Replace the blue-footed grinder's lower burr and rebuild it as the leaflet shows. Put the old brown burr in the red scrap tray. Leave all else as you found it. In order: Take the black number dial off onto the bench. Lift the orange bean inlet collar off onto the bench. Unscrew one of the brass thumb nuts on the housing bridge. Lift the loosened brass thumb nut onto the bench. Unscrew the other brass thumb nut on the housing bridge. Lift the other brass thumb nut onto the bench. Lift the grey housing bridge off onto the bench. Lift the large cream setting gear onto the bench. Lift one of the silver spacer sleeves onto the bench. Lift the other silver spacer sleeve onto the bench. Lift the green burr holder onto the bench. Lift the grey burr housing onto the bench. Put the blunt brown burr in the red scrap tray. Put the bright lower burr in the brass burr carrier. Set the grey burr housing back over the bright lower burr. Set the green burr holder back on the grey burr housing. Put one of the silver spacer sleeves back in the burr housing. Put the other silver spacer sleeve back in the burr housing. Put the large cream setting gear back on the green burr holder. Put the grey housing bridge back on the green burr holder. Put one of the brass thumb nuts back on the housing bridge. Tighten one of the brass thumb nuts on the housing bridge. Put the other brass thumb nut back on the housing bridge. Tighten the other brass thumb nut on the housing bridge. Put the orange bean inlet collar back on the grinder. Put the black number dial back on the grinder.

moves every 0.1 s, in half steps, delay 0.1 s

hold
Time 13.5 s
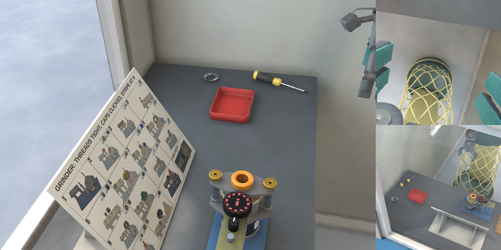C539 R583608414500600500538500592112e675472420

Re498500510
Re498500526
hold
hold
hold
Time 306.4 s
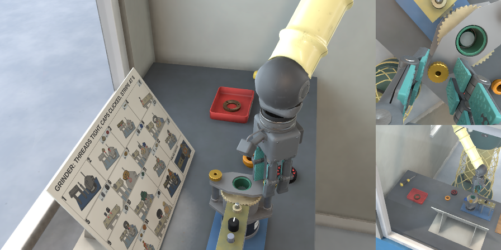C539 R531647387500600500451500587037e599522460

R500500500500388500500
R502502500500390500500e492542539
R502500498500392500500
R500500498500392500500e493540533
R500500498500392500500
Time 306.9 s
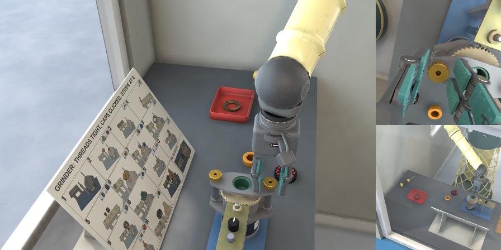C539 R531647387500600500400500502037e597534471

R500500500498394500500e494538527
R500500498498394498500
R500500500500394500500e494536521
R500500500500394500500
R500500500500394500500e497530520
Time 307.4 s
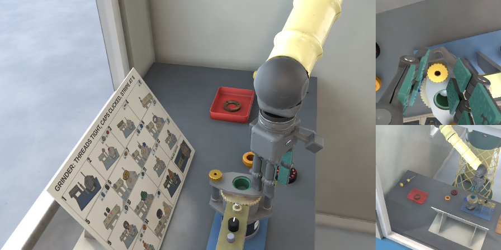C539 R531647387500600500444500417037e596543477

R502500498500396500500
R502500498498394500500e497530518
R500500498498394500500
R500502500500394500500e498528514
R500500500500404500500
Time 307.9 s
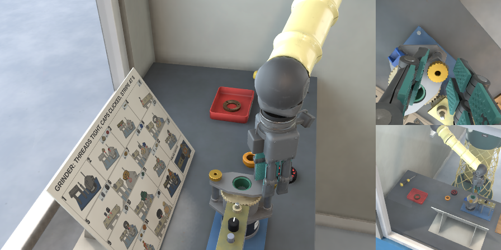C539 R531647387500600500539500408037e595550481

R500500500500444500500
R500498500500480500500
hold
R500500498500500500463
hold
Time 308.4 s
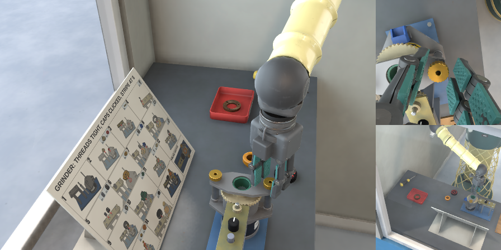C539 R531647387500600500569500428037e595551482

R500500500
hold
R500500500500512500500
R500500500500550500500e500494498
R500500500500586500500
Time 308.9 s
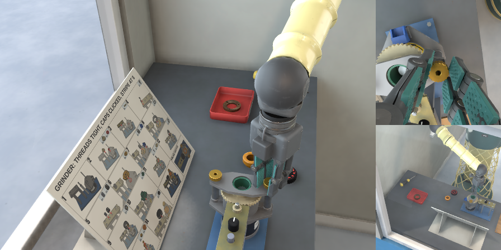C539 R531647387500600500567500425023e595551481

R500500500500602500500e502480490
R500500498502606500500
R500500498502608500500e503474484
R500500498502606500500
R500500498502606500500e503472482
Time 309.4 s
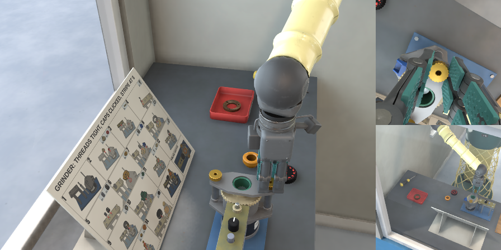C539 R531647387500600499472499404023e596544478

R500500498502604500500
R500500498502606500500e504468478
R500500498502608500500
R500500498502606498500e505466472
R500500498502606498500
